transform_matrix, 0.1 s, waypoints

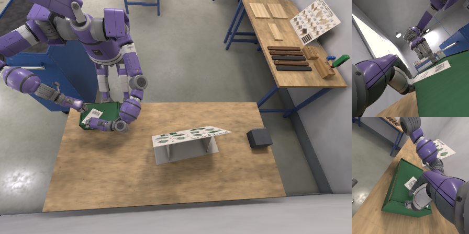R 414 -68 99, 1 5 -100, 17 98 5, 8, tips 15 30 124, 16 63 126, 6 44 74, -10 40 66. L 517 -11 90, -8 -74 -67, 7 66 -75, 9, tips 15 -29 124, 16 -63 125, 6 -44 74, -10 -40 66. Base. Camera 934 433 1039, -44 9 -89, 4 100 8
right matrix: -0.986 0.166 0.007 0.414 0.166 0.985 0.046 -0.068 0.000 0.046 -0.999 0.099; gripper: 0.008; thumb: 0.015 0.030 0.124; index: 0.016 0.063 0.126; middle: 0.006 0.044 0.074; ring: -0.010 0.040 0.066
left matrix: -0.994 0.075 -0.085 0.517 0.113 0.663 -0.740 -0.011 0.001 -0.745 -0.667 0.090; gripper: 0.009; thumb: 0.015 -0.029 0.124; index: 0.016 -0.063 0.125; middle: 0.006 -0.044 0.074; ring: -0.010 -0.040 0.066
base: 0.000 0.000 0.000

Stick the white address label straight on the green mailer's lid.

right matrix: -0.985 0.175 0.009 0.414 0.175 0.983 0.051 -0.068 0.000 0.052 -0.999 0.093; gripper: 0.009; index: 0.015 0.064 0.126; middle: 0.006 0.043 0.073
left matrix: -0.993 0.080 -0.091 0.517 0.121 0.662 -0.740 -0.010 0.001 -0.746 -0.666 0.094; gripper: 0.005; thumb: 0.015 -0.034 0.124; index: 0.016 -0.060 0.125; middle: 0.007 -0.043 0.074; ring: -0.010 -0.040 0.065
